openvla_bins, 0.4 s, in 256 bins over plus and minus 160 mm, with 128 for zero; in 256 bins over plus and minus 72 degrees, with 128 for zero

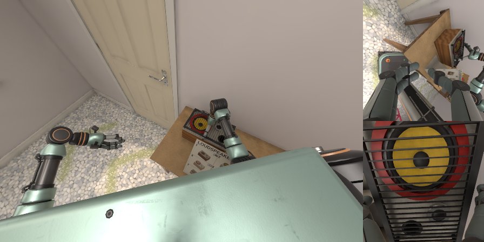R 190 40 825, 0 51 86, 50 -75 44, 126, tips 0 -101 126, 12 101 130, -12 102 129. L -326 114 645, 64 22 74, 69 -59 -42, 17, tips 0 17 145, 12 -16 147, -12 -17 147. Base. Camera 1670, 0 -51 -86

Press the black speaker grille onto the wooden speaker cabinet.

129 122 117 128 128 128 255 128 128 128 128 128 128 128 128 128 128 128 128 128 128 128 33 128 128 128 128 128 128 128 128 128 128 128 128
